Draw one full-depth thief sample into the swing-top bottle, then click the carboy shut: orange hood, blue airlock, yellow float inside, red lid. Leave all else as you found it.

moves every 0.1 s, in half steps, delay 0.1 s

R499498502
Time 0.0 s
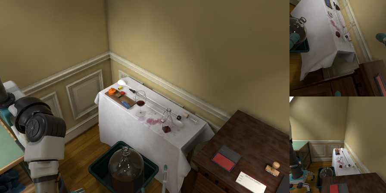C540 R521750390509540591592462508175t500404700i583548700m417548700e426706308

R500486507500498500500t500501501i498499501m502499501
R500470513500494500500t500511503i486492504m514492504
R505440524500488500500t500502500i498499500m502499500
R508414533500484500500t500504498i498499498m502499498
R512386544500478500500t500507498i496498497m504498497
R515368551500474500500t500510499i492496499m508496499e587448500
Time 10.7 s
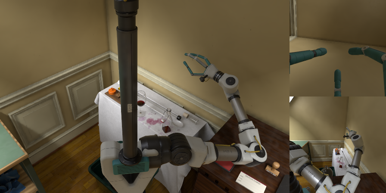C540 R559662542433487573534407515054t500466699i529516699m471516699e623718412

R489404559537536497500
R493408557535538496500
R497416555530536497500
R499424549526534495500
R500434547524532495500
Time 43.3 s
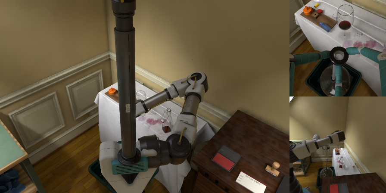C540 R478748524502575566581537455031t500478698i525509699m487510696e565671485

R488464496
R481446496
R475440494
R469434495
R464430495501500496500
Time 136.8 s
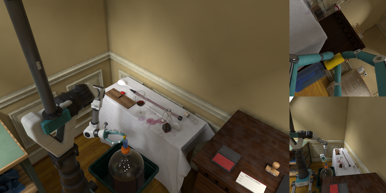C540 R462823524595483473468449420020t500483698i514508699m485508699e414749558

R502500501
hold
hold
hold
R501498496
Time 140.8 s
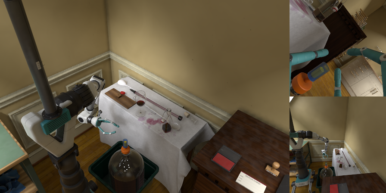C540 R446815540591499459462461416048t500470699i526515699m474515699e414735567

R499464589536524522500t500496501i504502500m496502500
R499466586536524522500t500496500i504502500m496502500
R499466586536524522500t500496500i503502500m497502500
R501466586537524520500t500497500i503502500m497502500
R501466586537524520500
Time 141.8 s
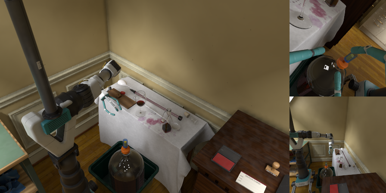C540 R445806576566550443440490421064t500462700i533519699m467519699e442707571

R511470583536524522500
R513472584536524522500
R513474584537524520500
R515474583537524520500
R517474582537524520500
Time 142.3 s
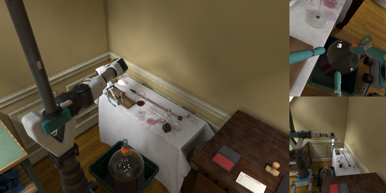C540 R447802594547572449427500431064t500462700i533519699m467519699e454700568

R518476580536524522500
R519478581536524522500
R519480581536524522500
R521480583536526522500
R521480580538524523500
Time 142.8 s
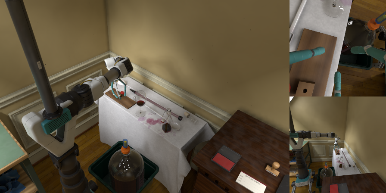C540 R449800612528589464416504446064t500462700i533519699m467519699e463697564

R522480581539526521500
R521482580539524521500
R521482580537524520500
R522486578536524522500
R518498570533522519500
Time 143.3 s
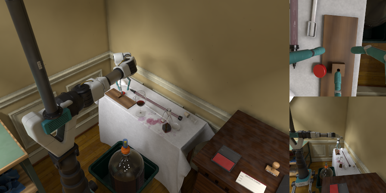C540 R453797631509599486407503463064t500462700i533519699m467519699e470696559

R515522553527518515500
R508544533517512510500
R504550515
R502540504
hold
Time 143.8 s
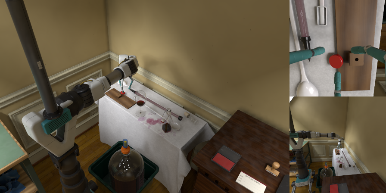C540 R455804642500600499404500473064t500462700i533519699m467519699e470696559

R499508494
hold
hold
hold
R500506493
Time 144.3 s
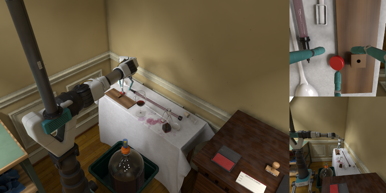C540 R455806642500600500404500473064t500462700i533519699m467519699e469697559

R502518491
R503528490501500498500
R503532490
R503530490
R502526491
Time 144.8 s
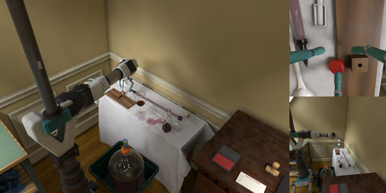C540 R455811641500600500404500473064t500462700i533519699m467519699e468698560

hold
hold
hold
hold
R499498494
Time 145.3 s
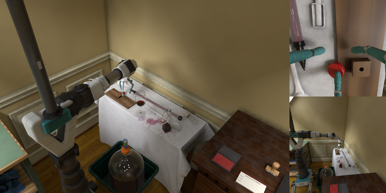C540 R455814641500600500404500473064t500462700i533519699m467519699e467699561

R499500494
R499500494
R499500494
R499502494
R499502494
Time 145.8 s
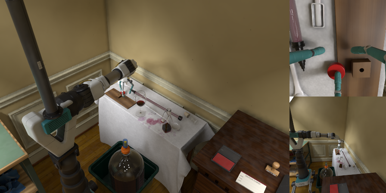C540 R455815641500600500404500473064t500462700i533519699m467519699e467699561

R502504491
R505502486
R509500482
R511500478m500500501
R511500476m502499501
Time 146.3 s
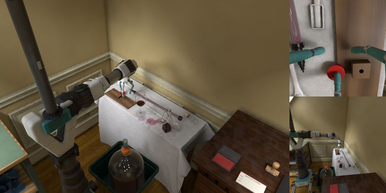C540 R456815640500600501404500473065t500462700i533519699m465520699e468698560

R509502477
R511502476m502500502
R511502476
R512504474
R512504474m507499500
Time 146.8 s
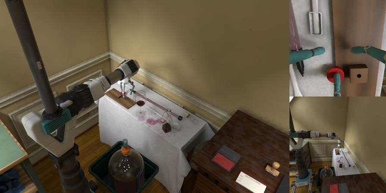C540 R458815637499600502404500473067t500462700i533519699m462520700e471697558

R513504475m507499500
R512502477m504499500
R509502477
R509502477
R511502476
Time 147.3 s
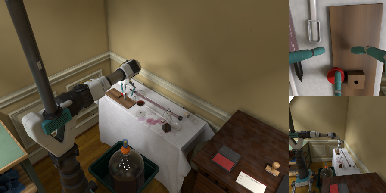C540 R460815633500600501404500473064t500462700i533519699m467519699e475695556

R511502476
R512502477m500500501
R512502477
R511502478m499500501
R508500479m498501501
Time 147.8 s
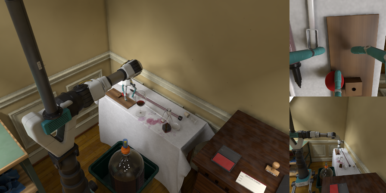C540 R462816629500600501404500473062t500462700i533519699m470518700e477694553

R506498482m498501500
hold
hold
hold
Rm499500500
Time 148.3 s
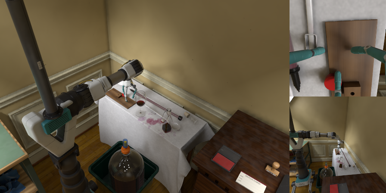C540 R463816627500600500404500473064t500462700i533519699m467519700e479693552

hold
R499494494
R498482496
R497470498
R488460509
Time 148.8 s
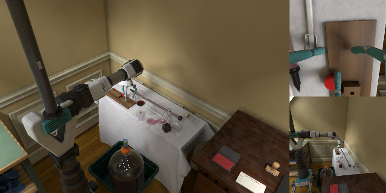C540 R463815627500600500404500473064t500462700i533519699m467519700e479693552

R480458520
R469462535
R465468541499500502500
R467474538
R475480527
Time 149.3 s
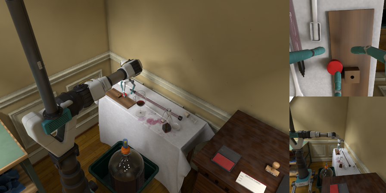C540 R459808633500600500404500473064t500462700i533519699m467519700e477693553

R485486514
hold
hold
hold
hold
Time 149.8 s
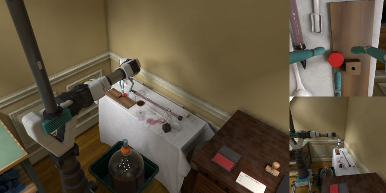C540 R456807636500600500404500473064t500462700i533519699m467519700e474694556

hold
hold
R500496493
hold
hold
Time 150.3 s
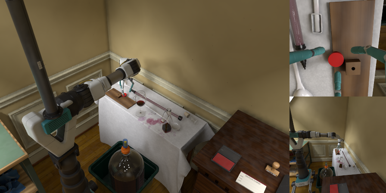C540 R456807636500600500404500473064t500462700i533519699m467519700e474694556

hold
hold
R491510508
R485524521
R481540526
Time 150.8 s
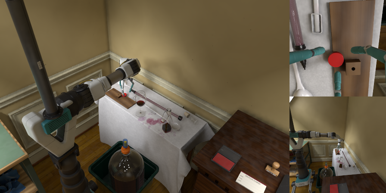C540 R456807636499600500404499473064t500462700i533519699m467519700e474694556

R483546523501500498500
R492544511
R496536502
R500522497
hold
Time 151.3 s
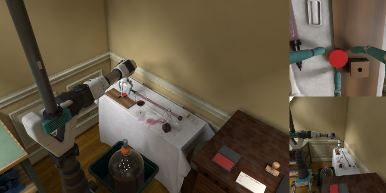C540 R454817641500600500404500473064t500462700i533519699m467519700e466699561

hold
Rt500503500i498499500m503498500
R499496494t500509500i493496500m508496500
Rt500512500i490494500m511494500
Rt500512500i490494500m511494500
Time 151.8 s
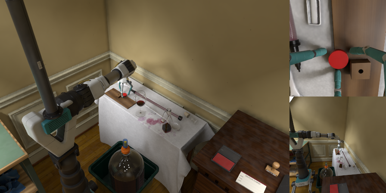C540 R454818641500600500404500473052t500469700i529517699m472516700e465700562

Rt500505500i491495500m505497500
Rt500503499i496498499m505497498
Rt500510497i488493496m514492495
Rt500518494i479487492m523487491
Rt500520494i475485491m526486491
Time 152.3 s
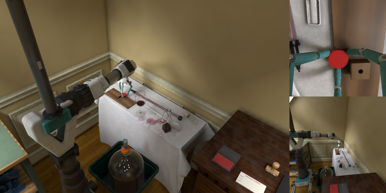C540 R454818641500600500404500473040t500475699i524514699m477513699e465700562

Rt500519494m525486491
hold
hold
R498474496
R498452496
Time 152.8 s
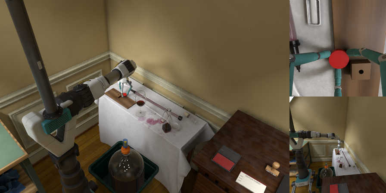C540 R454818641500600500404500473038t500477699i524514699m478513699e465700562

R499422494
R499406492
R491404471500498500500
R481416449500494500500
R465446412500490500500e564478453
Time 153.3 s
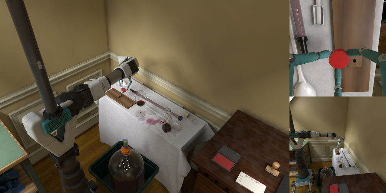C540 R453803639500600501404500472038t500477699i524514699m478513699e472695558

R452474383498486499500t500517495i474486491m525486491e565484446
R443498361497484500500e560486445
R439506353497484500500
R439510350499484502500
R439510350497484500500
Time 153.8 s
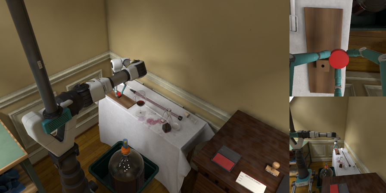C540 R442799615501600501407501463038t500477699i523514699m478513699e485690546

R438508352499484502500
R439508353497484500500e524488471
R439508353499482502500
R441508352497482500500
R443508351497482500500
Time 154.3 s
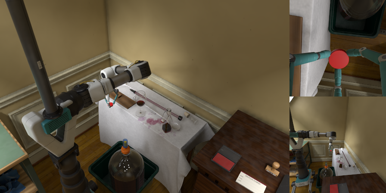C540 R429801586500600501412501452038t500477699i523514699m478513699e492686538

R449510350497482500500e505492494
R469512347497478500500e511492486
R493516348498476499500e517490477
R531518354498472499500e529474457
R563518365498470499500e539462437
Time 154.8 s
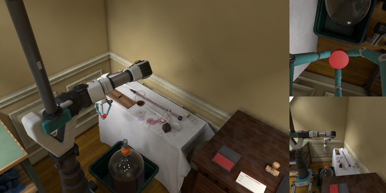C540 R422804555501600500420501440038t500477699i523514699m478513699e493684535

R596520384497468500500e546446414
R617520402497468500500e545432402
R631520420497470500500i474486490m526487491e537422400
R635520428500470500500
R632520436500472500500
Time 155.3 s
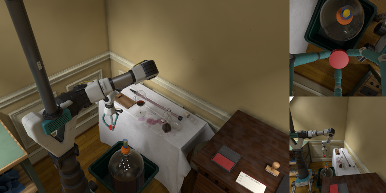C540 R442809533500600499435500424038t500477699i523514699m478514699e501674519

R623526442501474498500
R595536456498480499500
R564548470498486499500
R531560485
R512564494
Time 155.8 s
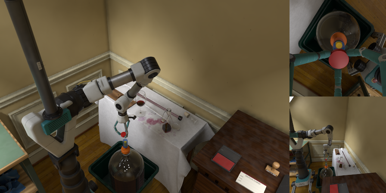C540 R463816523500600499448500415038t500477699i523514699m478514699e502664509

R502560497
R500548497
R498530499i474487490
hold
hold
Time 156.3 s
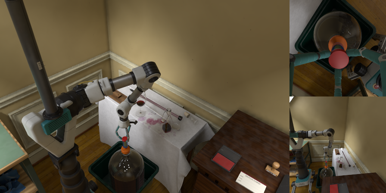C540 R464827523500600499449500414038t500477699i523514699m478514699e503674513

hold
hold
hold
R497498498
R496500499
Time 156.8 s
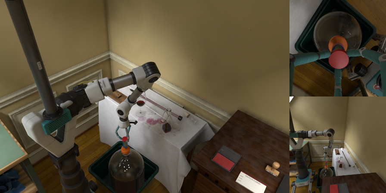C540 R464827523501600499448500414038t500477699i523514699m478514699e503675514

hold
hold
hold
hold
R498502499
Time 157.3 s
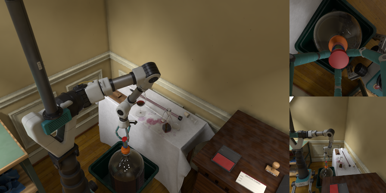C540 R464827523501600499448500414038t500477699i523514699m478514699e503675514

R498508499
R500512500
R500512500
R500512500
R500514497
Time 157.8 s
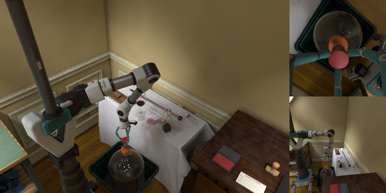C540 R464829523501600499448500414038t500477699i523514699m478514699e503677515

R500514497
hold
hold
R498500499
hold
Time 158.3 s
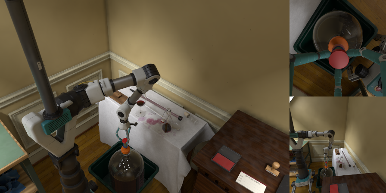C540 R464832523501600499448500414038t500477699i523514699m478514699e503679516

Rt500516496i473487490m526488491
hold
R498500499t500526492i461480483m538481484
R498506499t500538484i447472471m553472472
R498512499t500539483i446471469m554471470
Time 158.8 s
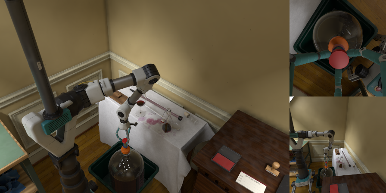C540 R464832523501600499448500414038t500477699i523514699m478514699e503679516

R498514499t500538484m553471471
R497514498i446471470m554471471
R498514499m553472472
R498514499t500540483i449470473m552469471
R498516499
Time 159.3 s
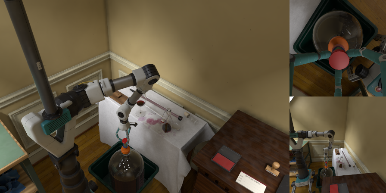C540 R464833523501600499448500414037t500478698i523514698m478514699e503680516

hold
hold
hold
R498508499
R498504499t500531488i460477482m540476481
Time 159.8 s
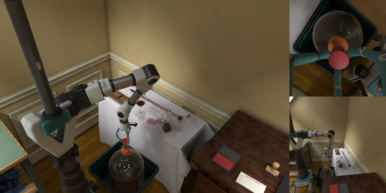C540 R464833523501600499448500414037t500478698i523513698m478513698e503680517

R498502499t500511497i486492496m515491496
Rt500499500i500500501m500500501
Ri501500500m499501500
Rt500499500i501500500m499501500
Rt500499500i501501500m499501500
